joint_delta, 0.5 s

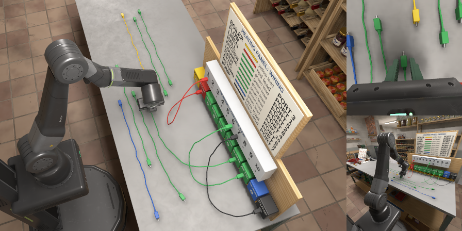R joints -12 39 88 30 51 -95, 537 130 17, 2 40 -91, 100 -4 0, 24. Torso joints 409. Base. Camera 377 -622 1178, 18 49 -85, 94 -35 0

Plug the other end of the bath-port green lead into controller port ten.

R498480507495508515476
